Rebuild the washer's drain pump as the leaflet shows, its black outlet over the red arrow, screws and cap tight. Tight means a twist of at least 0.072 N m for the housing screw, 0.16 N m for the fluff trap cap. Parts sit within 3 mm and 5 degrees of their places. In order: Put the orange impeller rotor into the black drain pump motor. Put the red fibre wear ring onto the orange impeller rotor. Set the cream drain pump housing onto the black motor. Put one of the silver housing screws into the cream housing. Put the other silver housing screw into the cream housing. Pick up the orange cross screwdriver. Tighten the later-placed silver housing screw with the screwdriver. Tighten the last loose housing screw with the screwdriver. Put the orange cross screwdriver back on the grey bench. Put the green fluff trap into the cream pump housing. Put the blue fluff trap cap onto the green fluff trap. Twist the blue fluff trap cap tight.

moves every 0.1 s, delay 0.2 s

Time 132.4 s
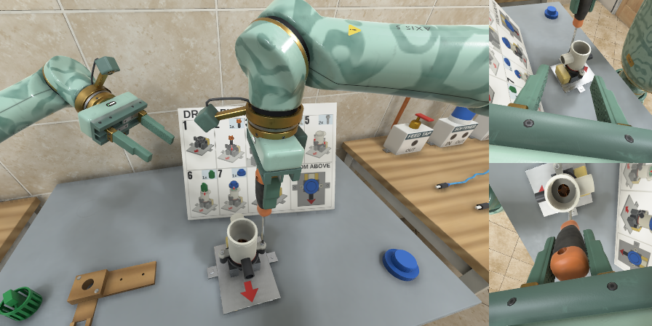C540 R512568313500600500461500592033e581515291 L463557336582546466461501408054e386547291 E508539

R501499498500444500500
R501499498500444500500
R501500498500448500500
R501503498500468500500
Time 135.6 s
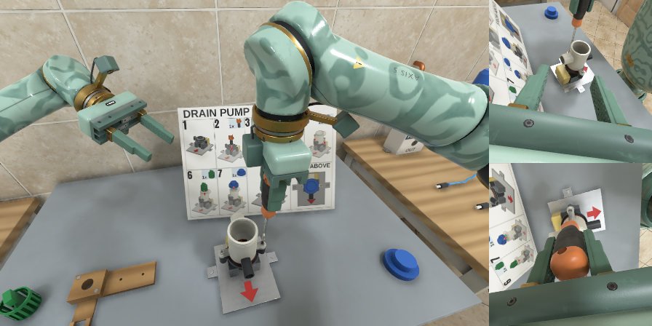C540 R513569313500600500521500402033e581534296 L463557336582546466461501408054e386547291 E508539

R500496499500493500500
R500495500500478500500
R500497501500463500500
R500499501500454500500
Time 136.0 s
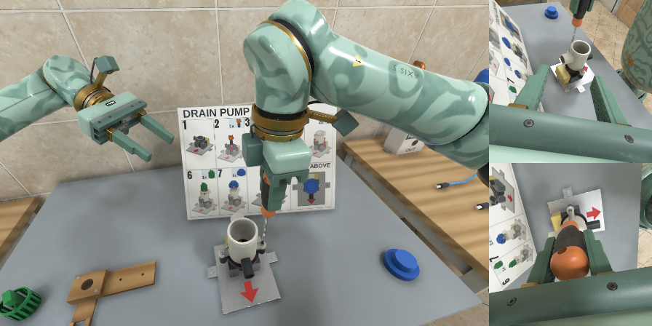C540 R513568313500600500537500407033e581532295 L463557336582546466461501408054e386547291 E508539

R501499501501450501500e503492498
R500499501501449501500
R499499500501449500500
R498499501500449500500
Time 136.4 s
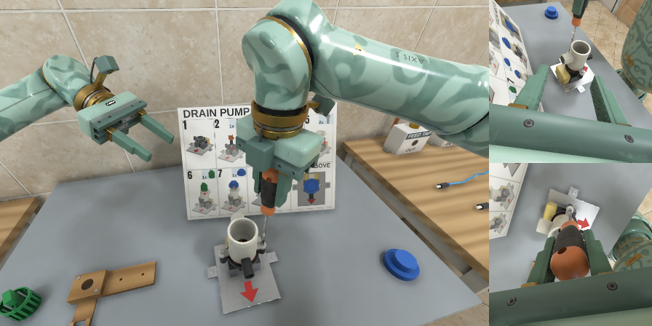C540 R513568313500600500590500456033e582528294 L463556336582546466461501408054e386547291 E508539

R498499501500449500500
R499499501500448501500
R499499500500449501500
R498499498501450500500
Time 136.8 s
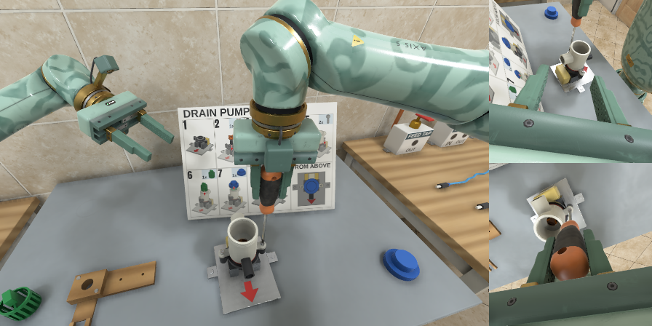C540 R513568314500600500597500524033e581523293 L463556336582546466461501408054e386547291 E508539

R498499497501449500500e498495499
R498499499500449500500
R498500498500449500500
R500500498500449501500
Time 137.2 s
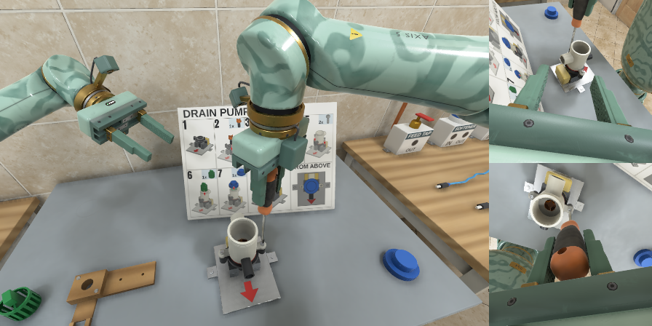C540 R512568314500600500552500585033e581520293 L463557336582546466461501408054e386547291 E508539

R501500498500452501500
R500502499500470500500
R500506499500492500500
R500505500500513500500
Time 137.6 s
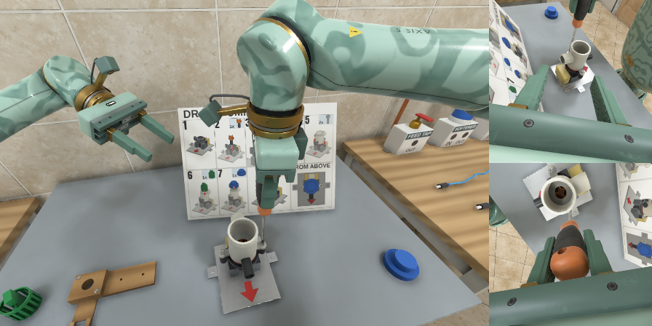C540 R512569313500600500481500598033e581517292 L463557336582546466461501408054e386547291 E508539

R500503501500527499500
R500503501500533499500
R502503501500534500500
R502503501500535500500
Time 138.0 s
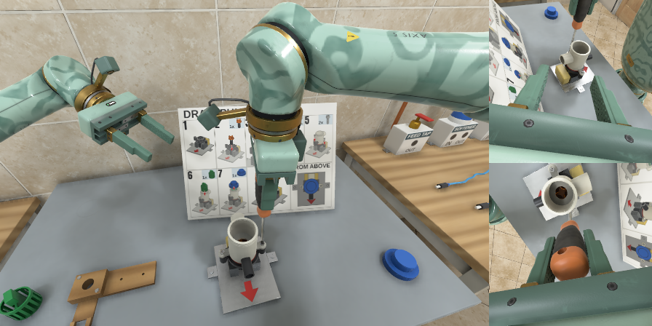C540 R511569314500600500512500599033e581518292 L463557336582546466461501408054e386547291 E508539

R502503500500535500500e501510503
R501503500500535499500
R501503500500535499500
R502503500500535500500
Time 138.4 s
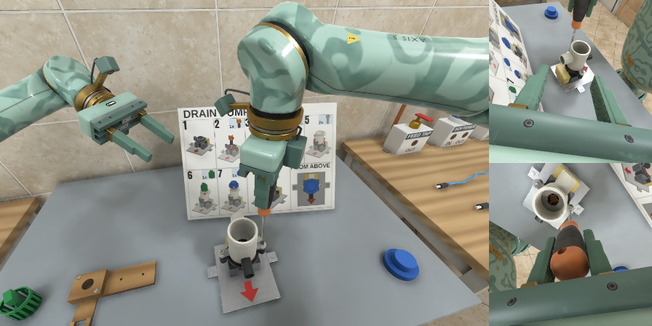C540 R512569314500600500553500585033e581521293 L463557336582546466461501408054e386547291 E508539

R502503500500533500500
R502503501499522500500
hold
R500503499500504499500
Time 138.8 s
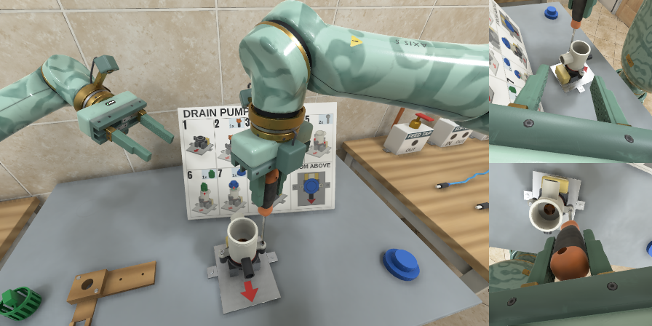C540 R512569314499600500585500553033e582523293 L463556336582546466461501408054e386547291 E508539

hold
hold
hold
R500492500
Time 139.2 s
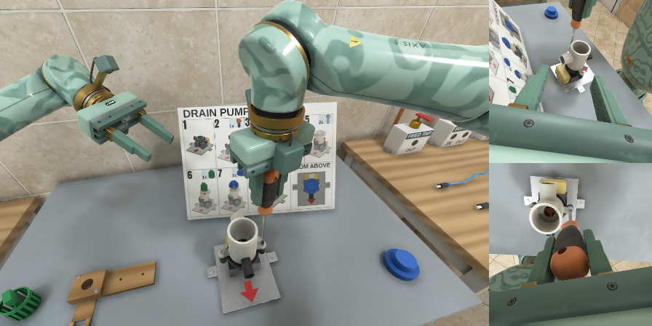C540 R512569314500600500586500551033e581522293 L463556336582546466461501408054e386547291 E508539

R500479499
R500460499
R500445496 L500497496500500500500
R500450497500497500500 L500500498
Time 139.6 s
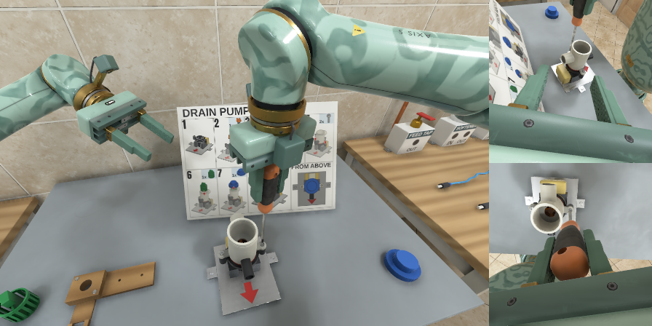C540 R512558314500600500587500549033e580517292 L463556336582546466461501408054e386547291 E508539

R498452499500492500500
R494455498500480500500e485472488
R490461495500466500500
R489478495500457501500
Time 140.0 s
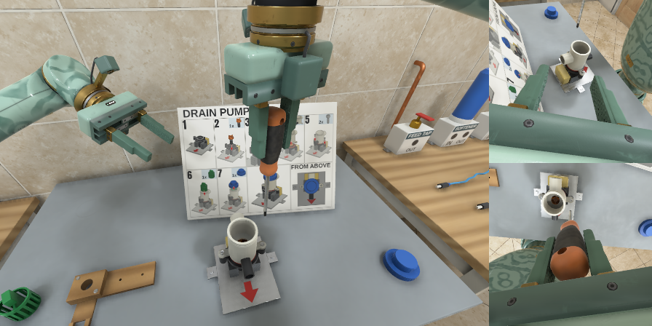C540 R511539313500600500578500562033e575503286 L463557336582546466461501408054e386547291 E508539

R488493496500453501500
R487503495501451500500
R486507494501450500500
R487508494500450501500
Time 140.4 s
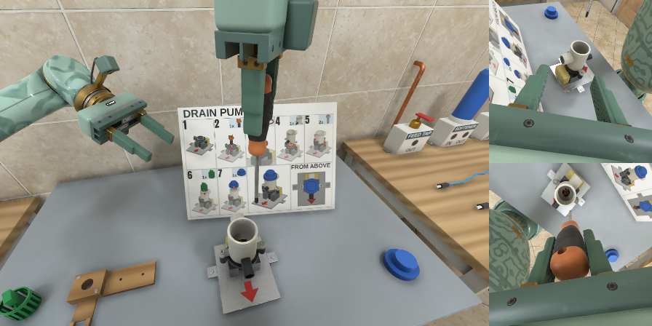C540 R505535311500600500511500599033e570497283 L463557336582546466461501408054e386547291 E508539

R487508495500450501500
R488509496500450501500
R486509496500451500500
R486510495500451500500
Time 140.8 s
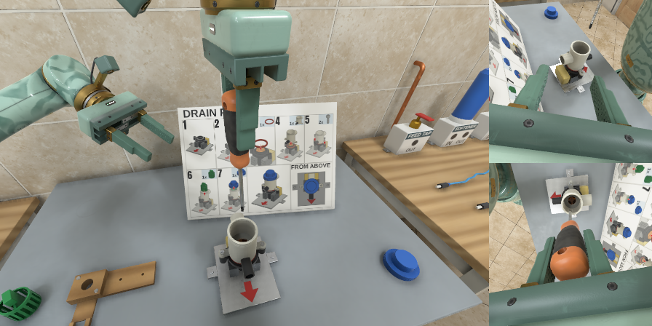C540 R500538310500600500447500585033e566498284 L463556336582546466461501408054e386547291 E508539

R487513494501451501500e492506505
R488522495500452501500e494513509
R489532496500456500500e494518511
R492540498500469500500
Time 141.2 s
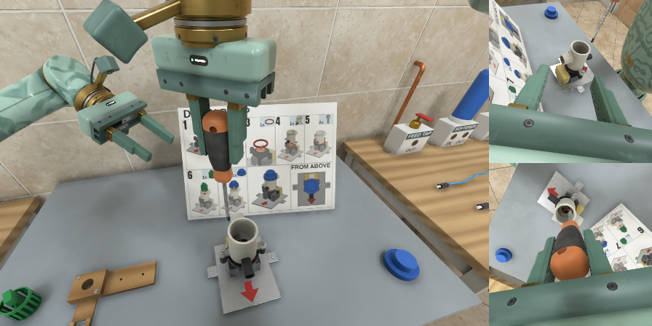C540 R493547308500600500402500518033e562501287 L463557336582546466461501408054e386547291 E508539

R495542499500482500500
R498534499
R500523499
R500511499500500500500 L500499499
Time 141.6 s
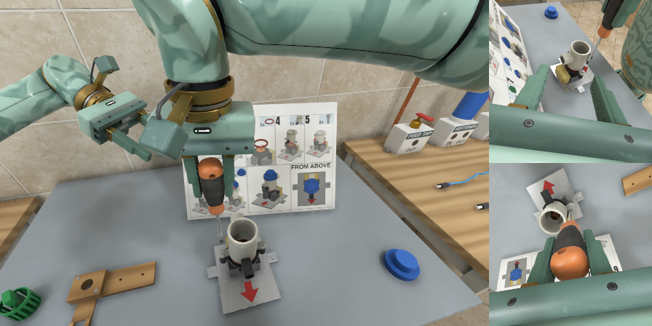C540 R491564307500600500400500494033e562510291 L463556336582546466461501408054e386547291 E508539

hold
hold
hold
R501500499501500500500
R501503500
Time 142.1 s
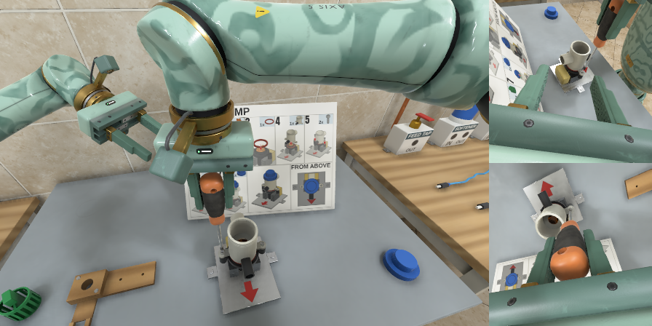C540 R491565307500600500400500494033e562512292 L463556336582546466461501408054e386547291 E508539

R500504500
R500504500
R501503500500512501500
R501503500500532501500
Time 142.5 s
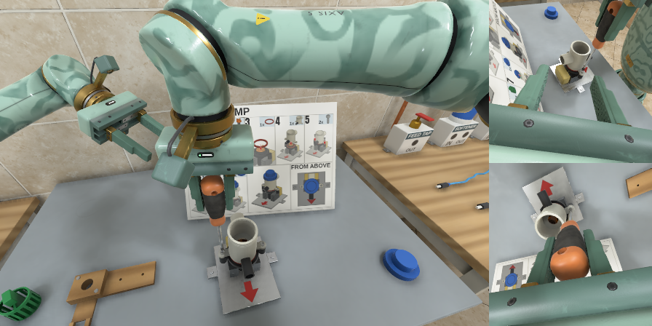C540 R491567307500600500400500494033e562513292 L463556336582546466461501408054e386547291 E508539

R499502499500546500500
R498503501500551499500
R499503501500551499500
R501503501500551500500
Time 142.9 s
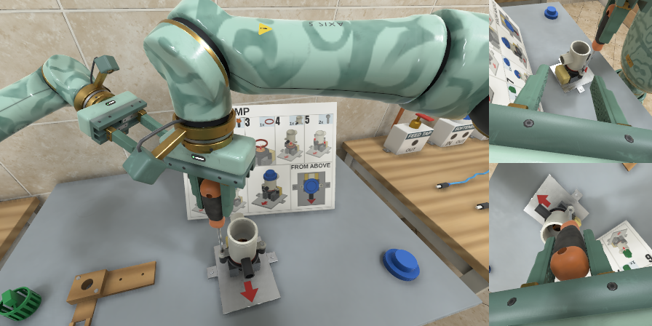C540 R491568307500600500415500553033e562515293 L463556336582546466461501408054e386547291 E508539

R501502501500551500500
R501502501500551500500
R500503501500551499500
R500502501500551499500
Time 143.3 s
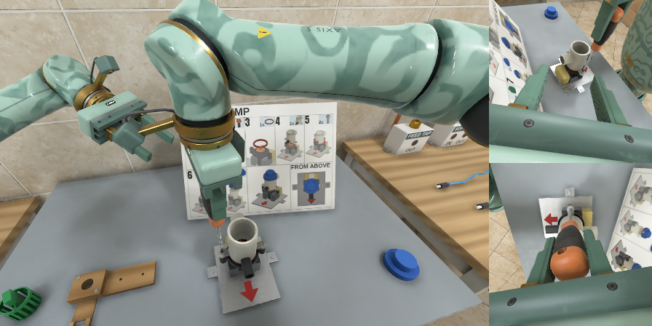C540 R491568308499600500477499597033e562517294 L463556336582546466461501408054e386547291 E508539

R502502501500551500500
R502502501500551500500
R502503500500540500500
R500503500500519499500
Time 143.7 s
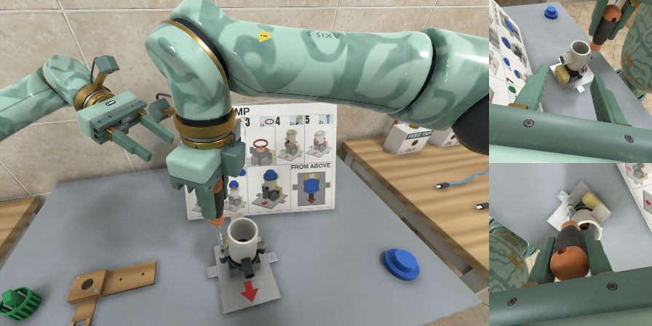C540 R491568309499600501552500585033e563519295 L463556336582546466461501408054e386547291 E508539

hold
hold
hold
R501502500500523500500
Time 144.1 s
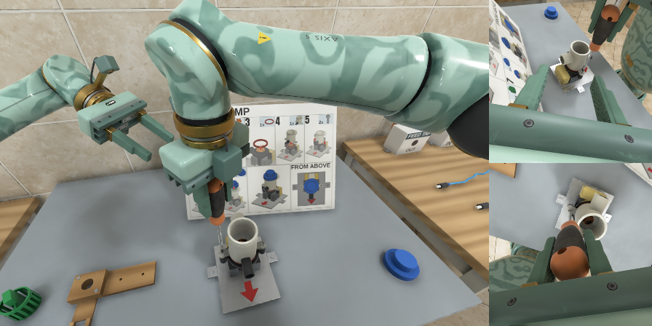C540 R491568309500600501566500575033e562520295 L463556336582546466461501408054e386547291 E508539

R502502500500547500500e501511503
R502502501499556500500
R502502501499556500500
R502502499500557500500
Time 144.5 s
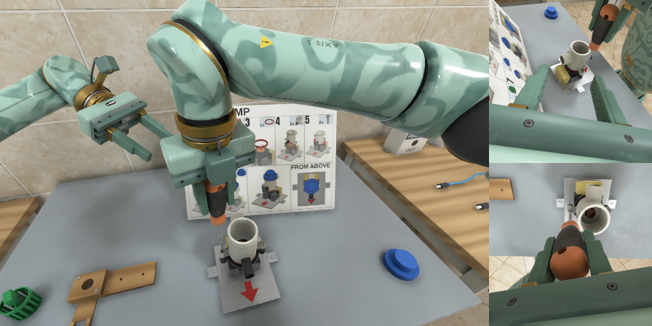C540 R492569309500600500599500517033e562523296 L463557336582546466461501408054e386547291 E508539

R502502499500556500500e502514503
R502502498500556500500
R502502498500556500500
R501502498500557500500e497517503
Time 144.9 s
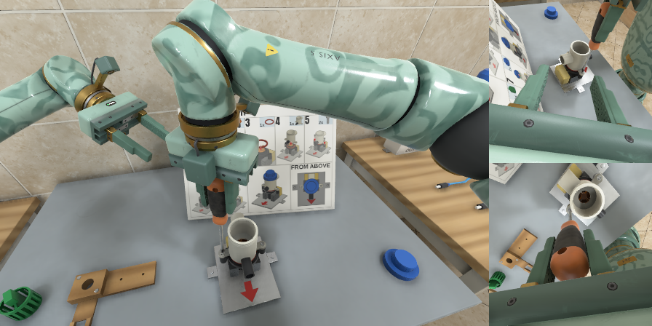C540 R492569309500600500584500445033e563528297 L463557336582546466461501408054e386547291 E508539

R500502498500553500500
R499502499500533500500
hold
R500502500500501501500
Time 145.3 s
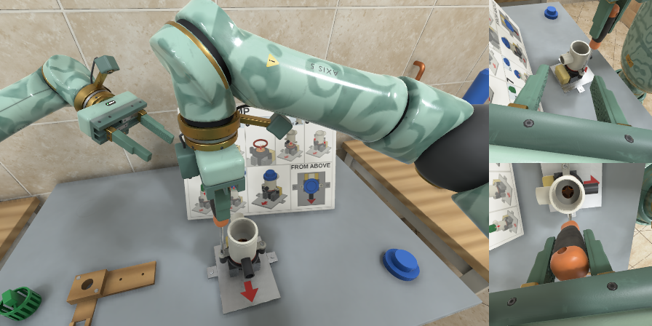C540 R492568308501600501526500404033e561532298 L463556336582546466461501408054e386547291 E508539

hold
R500501500
R500498500
R501495500500496501500
R501495501500476501500
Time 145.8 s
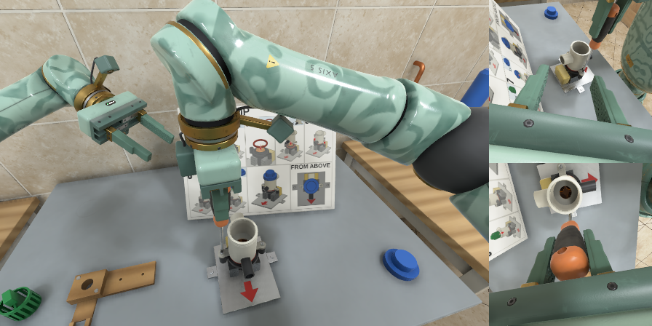C540 R493568308500600500526500403033e562533298 L463556336582546466461501408054e386547291 E508539

R500497500501455500500
R500498501501446500500
R499499501501444500500
R498499501500444500500
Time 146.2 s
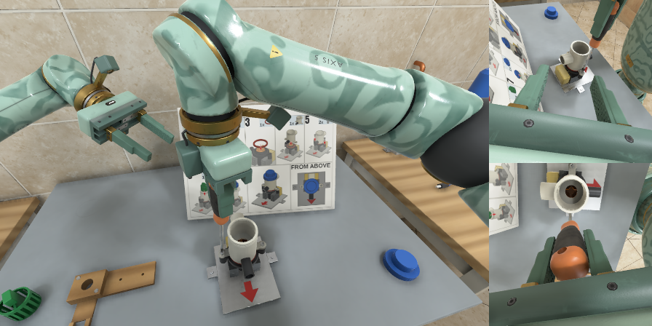C540 R493567308500600501567501425033e563528297 L463556336582546466461501408054e386547291 E508539

R498499501500444500500e499492498
R498499499501444500500
R497500499501444500500
R498499500500445500500
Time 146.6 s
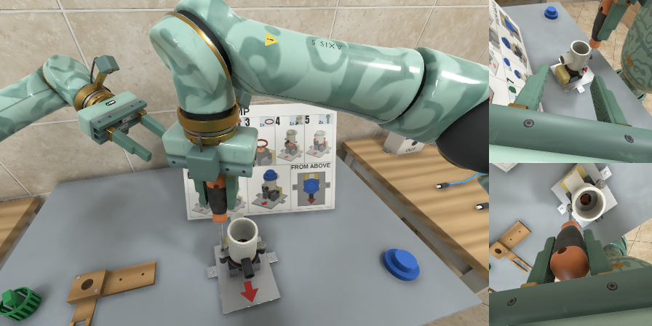C540 R492567309500600501599500512033e562523296 L463557336582546466461501408054e386547291 E508539

R498499499500444500500
R499499499500444501500
R499499498500444501500
R499499497501445500500e499494498
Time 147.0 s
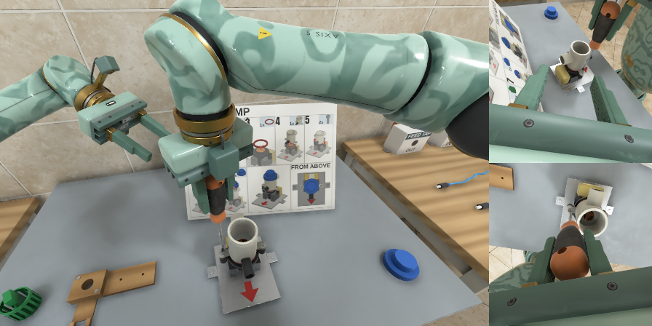C540 R491567309500600500555500583033e562518294 L463557336582546466461501408054e386547291 E508539

R499499497501444500500
R499500497500444500500
R500500497500445500500
R500499497500444500500
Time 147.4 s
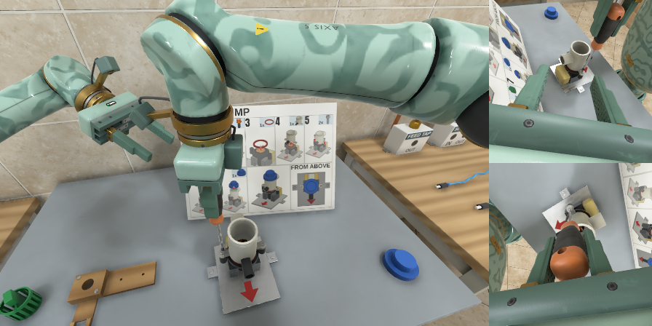C540 R491568308500600501484499599033e562516294 L463557336582546466461501408054e387547291 E508539

R501499498500444500500e500497499
R501499498500444500500
R502499498500445500500
R502499497501444500500
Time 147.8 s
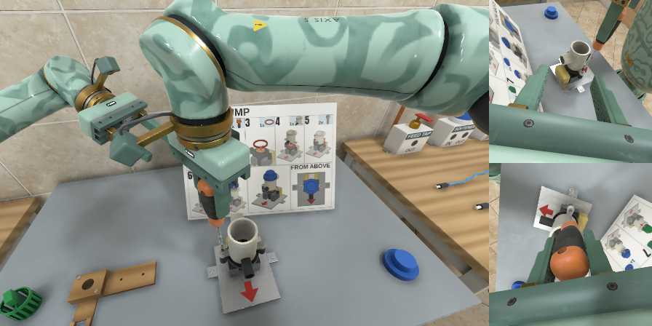C540 R491568307500600500410500544033e562513293 L463557336582546466461501408054e386547291 E508539

R502500497501448500500
R502503499500468500500
R501506500500493500500
R499504500500522500500
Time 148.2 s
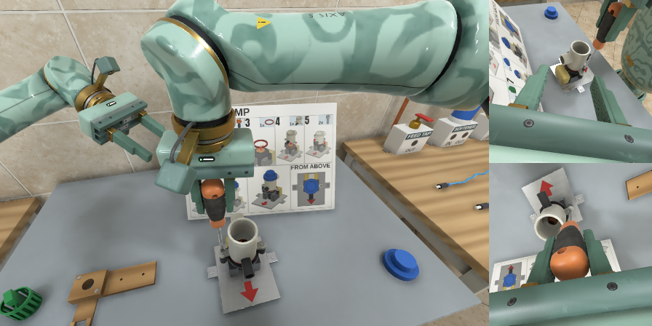C540 R491568307500600501402500478033e563512292 L463557336582546466461501408054e387547291 E508539

R499502500500545500500
R498502501500555500500e497509504
R499502503499557500500
R499502503499558500500
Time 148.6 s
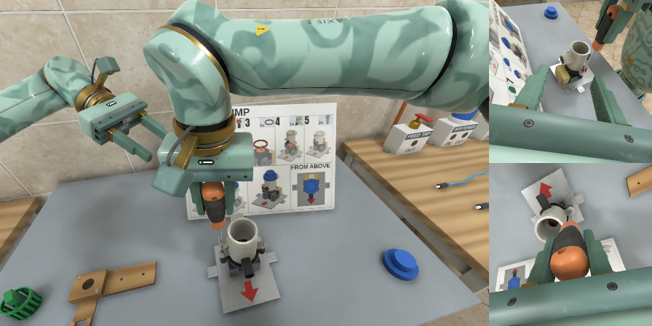C540 R491569307500600501402499518033e562514293 L463557336582546466461501408054e387547291 E508539

R500502502500557500500
R499502501501557499500
R500502502500557499500
R500502502500557499500e500510503
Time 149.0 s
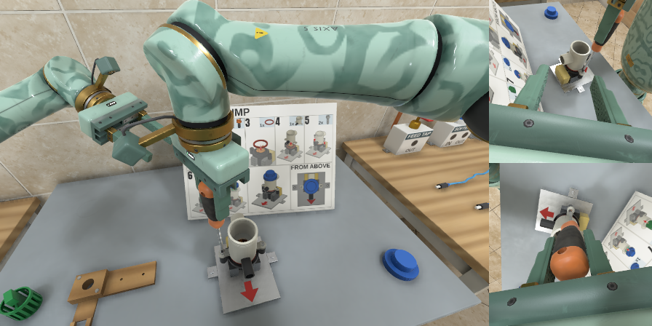C540 R490569308499600500459500591033e562516294 L463557336582546466461501408054e386547291 E508539

R502502502500557500500
R503502502500557500500
R503502501500557500500
R502502500500558499500
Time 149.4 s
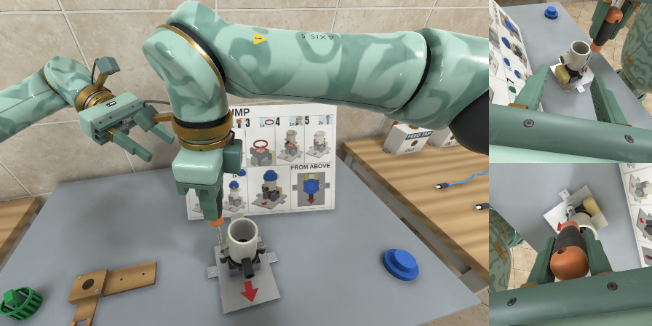C540 R491569309499600500533500595033e562520295 L463557336582546466461501408054e387548291 E508539

R503502501499558499500e500514504
R503502501499557499500
R503502500499558499500
R503502498500558499500
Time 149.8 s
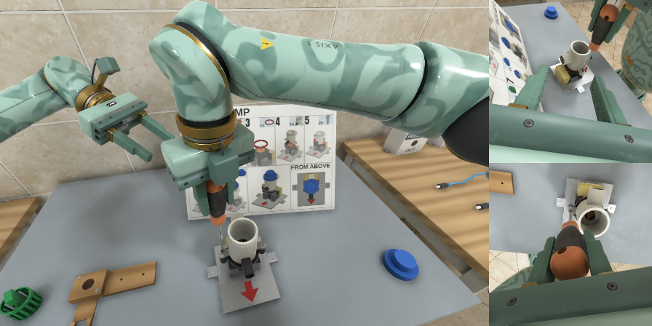C540 R492569309499600500596501527033e563524296 L463557336582546466461501408054e387547291 E508539

R503502498500557499500
R502502497500557499500
R502502498499557499500e498517503
R502502498499557500500
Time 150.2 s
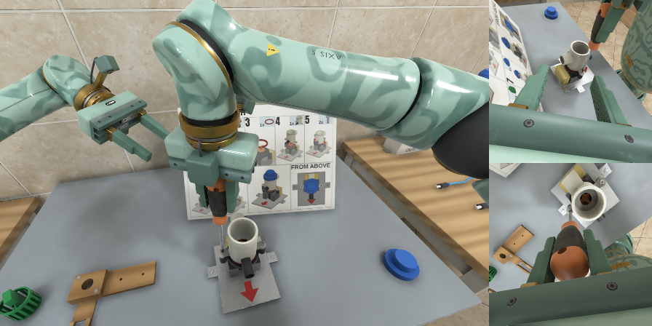C540 R492569309499600501589501453033e563528297 L463556336582546466461501408054e386547291 E508539

R501502498499553500500
R500502497500534500500
R500502499500513500500
hold
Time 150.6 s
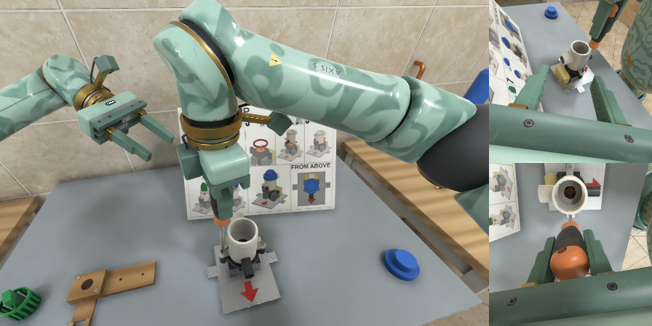C540 R493569308500600501527501404033e562533298 L463556336582546466461501408054e386547291 E508539

R500502500
hold
R500499499
R500495499500497500500
R500495500500477500500
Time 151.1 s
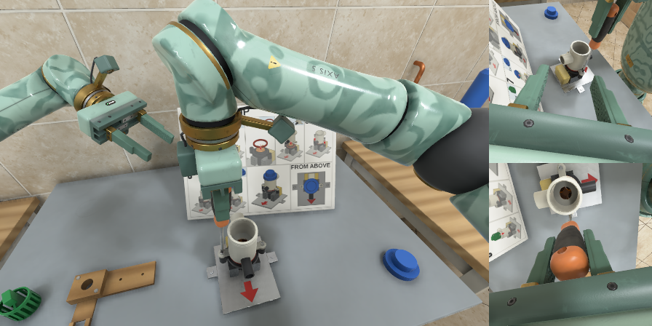C540 R493569308500600501525501403033e562533298 L463556336582546466461501408054e386547291 E508539

R500497501500455500500
R501499503500445501500
R500499503500445501500
R497499501501445500500
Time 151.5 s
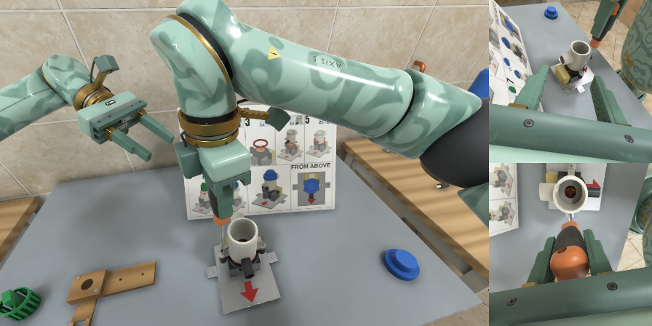C540 R493567309500600500574500432033e563528297 L463556336582546466461501408054e386547291 E508539

R497499500501444500500e497491498
R497499500500444500500
R498499501500445501500
R498499499501445501500
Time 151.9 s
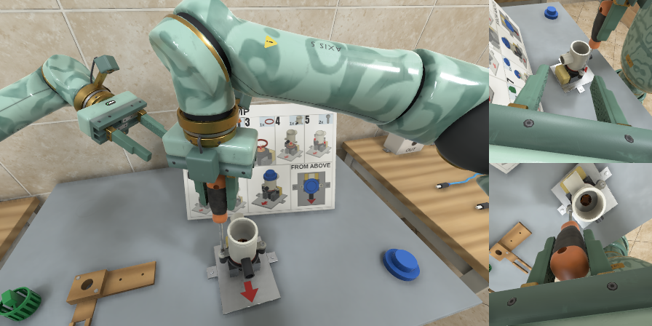C540 R492568309500600500599500511033e562523296 L463557336582546466461501408054e386547291 E508539

R497499498501444500500
R497499498500444500500
R497499498500444500500
R499500496501444500500e500494498
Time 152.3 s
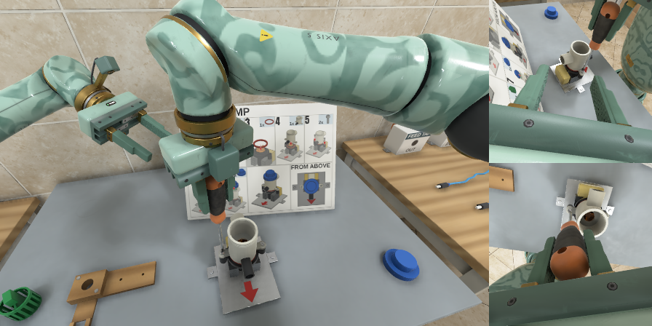C540 R491568309500600501565500576033e561519295 L463557336582546466461501408054e386547291 E508539

R499499496501444500500e500497499
R500499497500445500500
R500499498499445500500
R501499497500444500500
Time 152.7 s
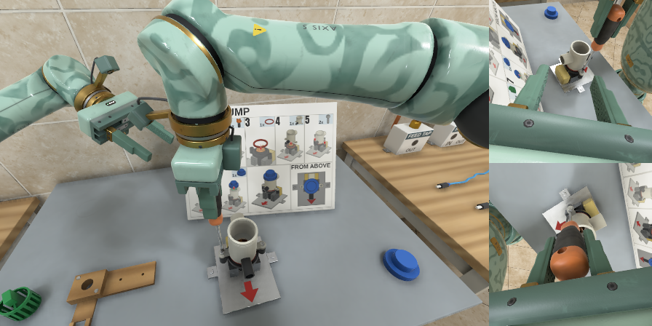C540 R490567308500600501485499599033e561516294 L463556335582546466461501408054e386547291 E508539

R501499497500444500500
R502499497500444500500
R502499498500444500500
R503499499500444500500
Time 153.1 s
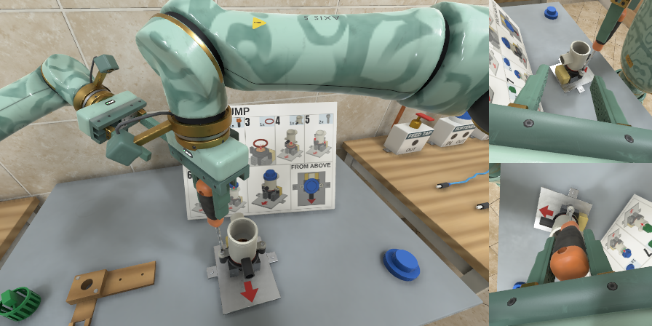C540 R490567307500600500416500554033e562512292 L463556335582546466461501408054e386547291 E508539

R503500498500448500500
R501504497501468500500
R500506499500493500500
R499504500500522500500
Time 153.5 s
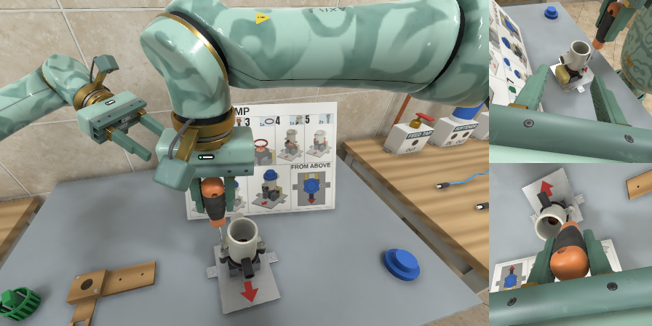C540 R491567306500600500402500479033e563511292 L463556335582546466461501408054e386547291 E508539

R498503501500545500500e498509504
R498503501500554500500
R498503502500557500500
R499503502500557500500
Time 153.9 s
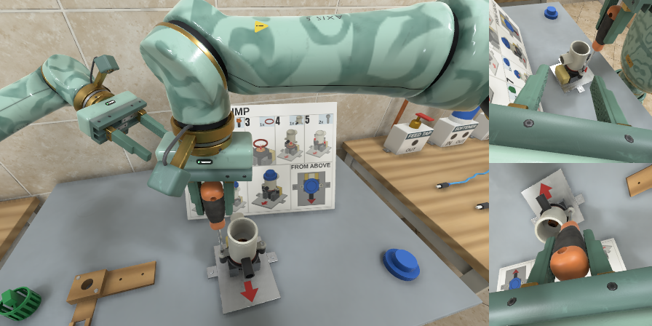C540 R491569307500600500402500520033e562513293 L463556336582546466461501408054e386547291 E508539

R500503503500558500500
R500503503500558500500e500510504 Le500499500
R501503503500557500500
R502503502500557500500
